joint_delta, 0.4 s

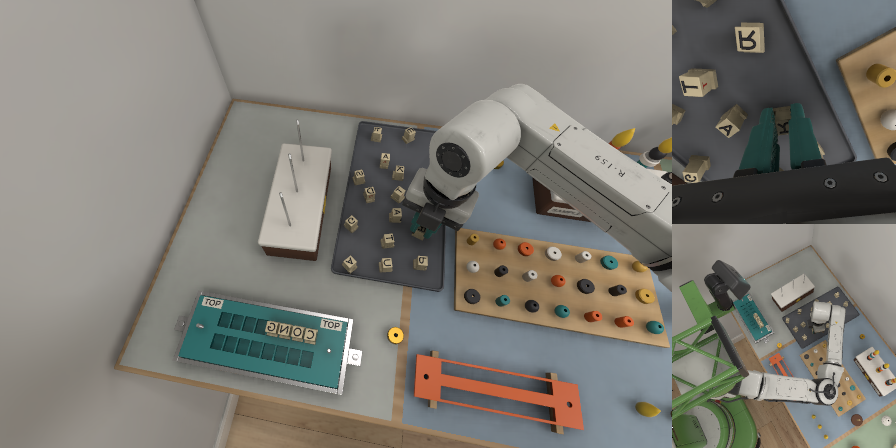R joints 41 60 -90 94 -120 92 71, 773 98 833, 0 0 -100, -31 -95 0, 16. Torso joints 451. Base. Head 11 64. Camera 503 207 1350, 43 8 -90, 19 -98 0

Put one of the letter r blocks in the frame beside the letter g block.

R501505504507505506504492 B500500500 E501500
